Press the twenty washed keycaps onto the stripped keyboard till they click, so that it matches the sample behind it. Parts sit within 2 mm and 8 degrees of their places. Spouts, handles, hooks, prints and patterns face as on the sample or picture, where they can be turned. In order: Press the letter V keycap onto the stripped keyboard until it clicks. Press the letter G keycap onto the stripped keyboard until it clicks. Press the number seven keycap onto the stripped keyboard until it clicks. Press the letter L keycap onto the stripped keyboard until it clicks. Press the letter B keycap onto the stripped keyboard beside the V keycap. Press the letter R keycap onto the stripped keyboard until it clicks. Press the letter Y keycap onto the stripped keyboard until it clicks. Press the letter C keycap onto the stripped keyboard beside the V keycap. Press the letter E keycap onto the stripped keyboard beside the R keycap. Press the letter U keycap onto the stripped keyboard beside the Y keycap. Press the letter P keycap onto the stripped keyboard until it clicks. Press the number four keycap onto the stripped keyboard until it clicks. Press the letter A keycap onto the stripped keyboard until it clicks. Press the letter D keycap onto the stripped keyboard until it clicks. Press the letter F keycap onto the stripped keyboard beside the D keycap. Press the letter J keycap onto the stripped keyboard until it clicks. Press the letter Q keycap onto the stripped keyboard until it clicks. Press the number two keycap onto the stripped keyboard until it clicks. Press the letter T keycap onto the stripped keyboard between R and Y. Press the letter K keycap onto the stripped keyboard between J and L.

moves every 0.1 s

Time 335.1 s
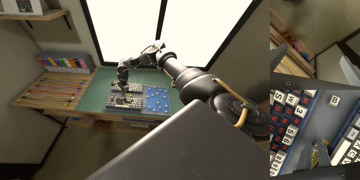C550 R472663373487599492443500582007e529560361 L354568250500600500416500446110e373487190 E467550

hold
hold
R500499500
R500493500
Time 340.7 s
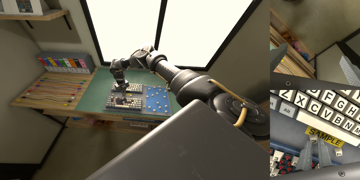C550 R475663372508599488583500556013e516561356 L354569250500600500416500446110e373487190 E467550

R500475498500504500500
R498470496500509500500
R497475490500521500500e513484506
R495484485500533500500
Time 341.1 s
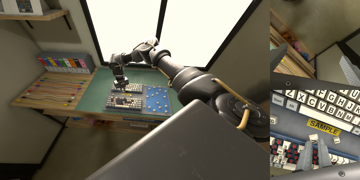C550 R475654371507599487587500549013e520554358 L354569250500600500416500446110e373487190 E467550

R495493481499543500500
R493496480499548500500
R493499480499550500500
R493499479500550500500
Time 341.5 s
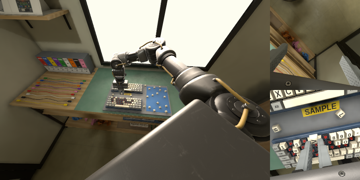C550 R472651363498599485599500484013e528557361 L354568249500600500416500446110e373487190 E467550

R493499479500551500500
R493500479500551500500e514512502
R494501481499551500500
R494502481499550500500
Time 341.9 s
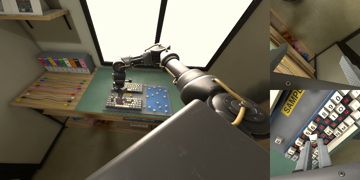C550 R469651355489599491566500425013e534563362 L354568250500600500416500446110e373487190 E467550

R494503481499550500500
R494505481500549500500
R495507484500542500500e494505498
R496508487500532500500e490500498
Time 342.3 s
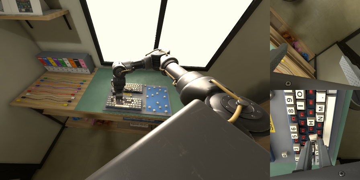C550 R467653348485599499509500400013e534568361 L354568250500600500416500446110e373487190 E467550

R498508493500520500500e494499499
R499506497
R500503500500503500500
R501501500
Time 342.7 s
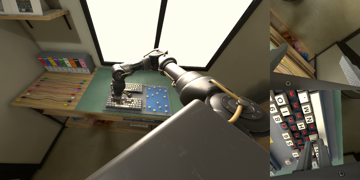C550 R466655346485599502491500400013e532568360 L354568250500600500416500446110e373487190 E467550

hold
hold
hold
R500504500
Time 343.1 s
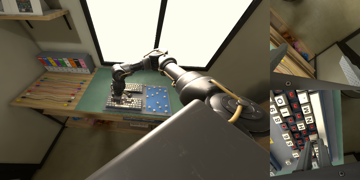C550 R467655346485599502490500400013e532568360 L354568250500600500416500446110e373487190 E467550

R501508500500499500500
R501509499
R500506500
hold
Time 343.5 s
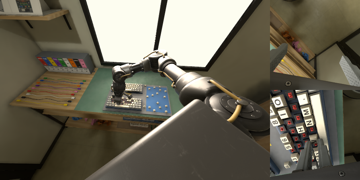C550 R467658346485599502491500400013e532570360 L354568250500600500416500446110e373487190 E467550

R500501500501500500510
R500500499501500500506
R500500499500500500500
hold
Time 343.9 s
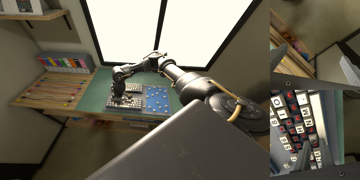C550 R467658346485599502491501400019e532570360 L354568250500600500416500446110e373487190 E467550

hold
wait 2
R500498501
R500496501499501500481
hold
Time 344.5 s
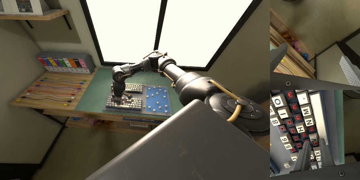C550 R467658346485599502491500400019e532570360 L354568250500600500416500446110e373487190 E467550

hold
hold
hold
hold
hold
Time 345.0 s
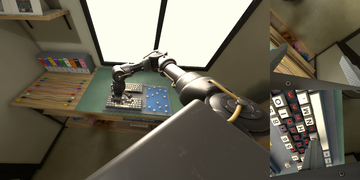C550 R467657346485599501490500400000e532570360 L354568250500600500416500446110e373487190 E467550

R500505500
R500510500
R500513500
R500514500
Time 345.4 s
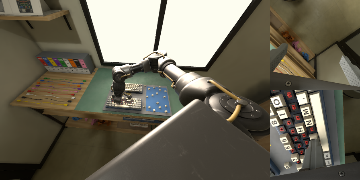C550 R466659347485599502490500400000e532571361 L354568250500600501416500446110e373487191 E467550

R501515500
hold
hold
R501508500
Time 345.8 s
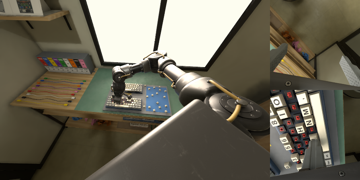C550 R466659347485599502490500400000e532571361 L354568250500600501416500446110e373487191 E467550

R501501500500500500522
R502494500500499500500
R505488499500496500500
R519483497500487501500
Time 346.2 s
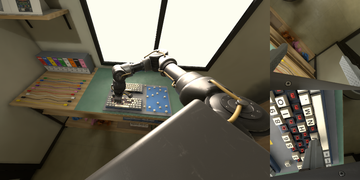C550 R467656346485599501492500400000e533569360 L354568249500600500416500446110e374487189 E467550

R536484494500476500500
R555488493500463500500e550484508
R568492493500453500500
R576496491499448500500
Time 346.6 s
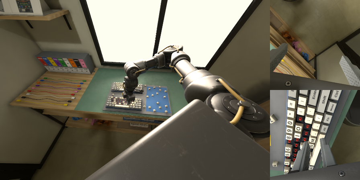C550 R486652344486599495536501407022e551564363 L354568250500600500416500446110e373487190 E467550

R577500490499447500500
R577505490500446499500
R574511491500448499500
R565518492500455499500e545502488
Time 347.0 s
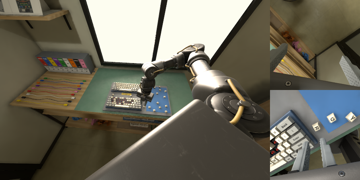C550 R519654340494599487592500460022e576563360 L354568250500600500416500446110e373487190 E467550

R549521495499466500500e533505489
R529520497500480500500e517507493
R513515499500491500500e506505497
R503508500e500502500
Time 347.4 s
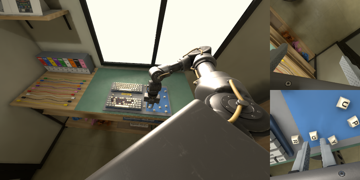C550 R530661338497599485599500484022e584564357 L354568249500600500416500446110e373487190 E467550

Re499501500
R500500500500500500500
hold
hold
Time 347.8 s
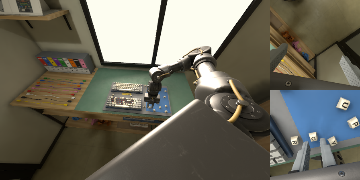C550 R530661339497599485599500485022e585565357 L354568250500600500416500446110e373487190 E467550

R499504499500499500500
R498508499
R499508499500499500500
R500504500500499500487
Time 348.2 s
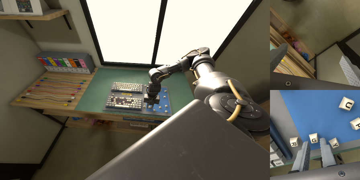C550 R530663338498599485599500486022e584566357 L354568250500600500416500446110e374487190 E467550

hold
R500500500
hold
R499499500
R499492500500501500500
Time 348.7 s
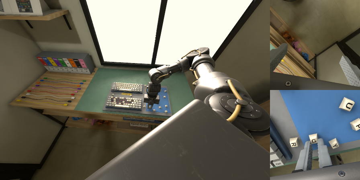C550 R529664338498599485599500486013e584566357 L354568250500600500416500446110e373487190 E467550

R496484501500502500490
R484475503500501500500
R470471505
R453474508500498500500
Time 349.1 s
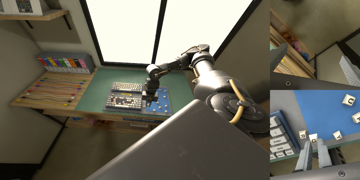C550 R525657339497599485599500485013e579562359 L354568250500600500416500446110e373487190 E467550

R443482510
R436491510500498500500
R435496511500498500500e435496507
R436501511
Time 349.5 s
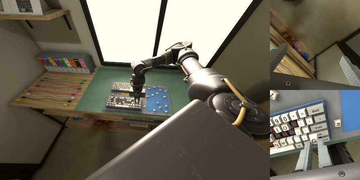C550 R504650343498599485599500487013e557560363 L354568250500600500416500446110e374487190 E467550

R436503511501498500500
R441506509
R447507508
R464509506500499501500
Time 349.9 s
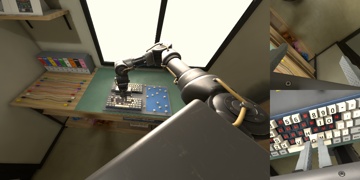C550 R477652347499599485599499489013e534561362 L354568250500600500416500446110e374487190 E467550

R480510504
R493509502
R498507501
hold
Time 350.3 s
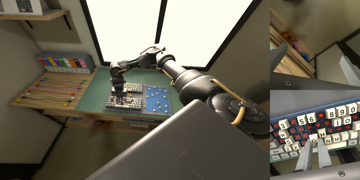C550 R471656348498599485600500490013e528563360 L354568250500600500416500446110e373487190 E467550

hold
hold
hold
R501500500
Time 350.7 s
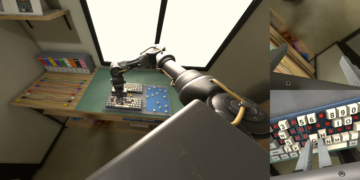C550 R471656348498599485600500490013e528563360 L354568250500600500416500446110e373487190 E467550

hold
hold
R500502499
R500505499500499501500
R500506500
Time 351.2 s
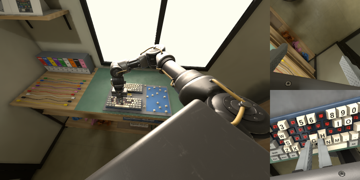C550 R471657348498599485600501491013e528564360 L354568250500600500416500446110e373487190 E467550

R501505501
R500503500
R500502500500500500510
R500500500500500500506
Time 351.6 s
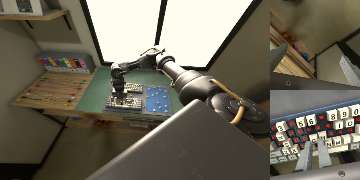C550 R471658348497599485600501491013e528565360 L354568250500600500416500446110e373487190 E467550

R500500500
hold
hold
R500498500
R500496500500501499481
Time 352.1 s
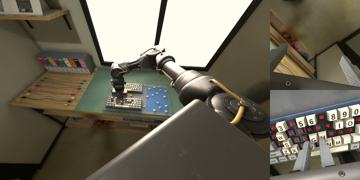C550 R471658348498599485600501491012e529565360 L354568250500600500416500446110e373487190 E467550

hold
R500498500
hold
R500501500
R500505500
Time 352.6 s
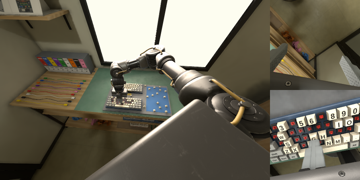C550 R471657348498599485600500490000e528564360 L354568250500600500416500446110e373487190 E467550

R500510500
R500513500
R500515499
R500515499
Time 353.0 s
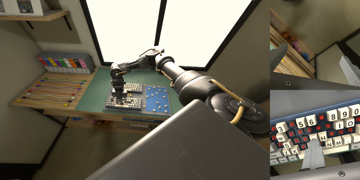C550 R471659349498599486600501490000e527566361 L354568250500600501416500446110e373487191 E467550

R500515500
hold
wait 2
R500508500
R500501500499500499522
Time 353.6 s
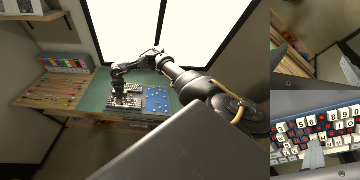C550 R471659349498599486600500490000e527566361 L354568250500600501416500446110e373487191 E467550

R501494500499499500500
R503488502500497500500
R510483509500490500500
R519484517500482500500e511480504
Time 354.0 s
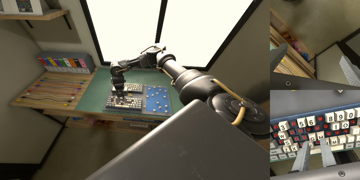C550 R474654350500599485600500499022e529562360 L354568250500600500416500446110e374487190 E467550

R530489528500472500500e516478505
R536496535500465500500
R537504537500464500500
R533509533500467500500
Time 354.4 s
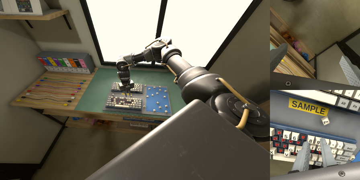C550 R485652362505599486593500537022e535555362 L354568249500600500416500446110e374487190 E467550

R525516523500477500500
R513519513500486500500
R505519505
R501515501
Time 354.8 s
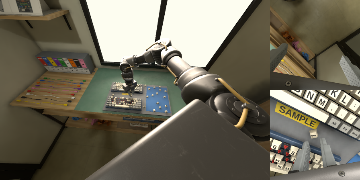C550 R492659368508599487582500557022e536558362 L354568250500600500416500446110e373487190 E467550

R500509499
hold
hold
hold
hold
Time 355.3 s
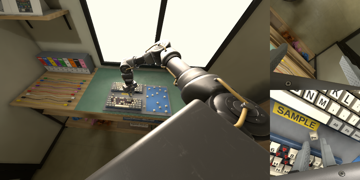C550 R492661368508599488582500557022e535559362 L354568250500600500416500446110e373487190 E467550

R500505500502500500500
R500509500504501500500
R500509500
R500504500501501501487
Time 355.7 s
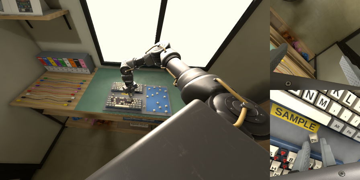C550 R492664368509599491583498556022e535561362 L354568250500600500416500446110e373487190 E467550

R500501500500500501500
hold
hold
R500498500
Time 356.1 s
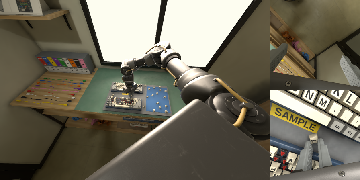C550 R492664368508599491583499556013e536561362 L354568250500600500416500446110e373487190 E467550

R500492500
R500484500500500500490
R498475499500506500500
R497470497500515499500
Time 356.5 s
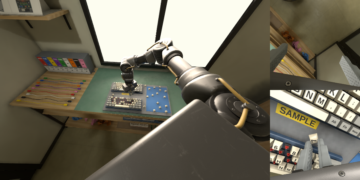C550 R492657368507599491585499552013e537558362 L354568250500600500416500446110e373487190 E467550

R494475495499528500500
R491485493499538500500
R489494493499545500500e506505501
R488497493499548500500e508506500
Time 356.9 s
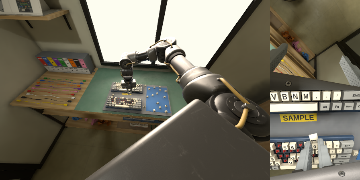C550 R488651366502599488600499503013e540556363 L354568250500600500416500446110e373487190 E467550

R488499493499549500500
R488499493499549501500
R488500493500548501500
R488501494500548501500
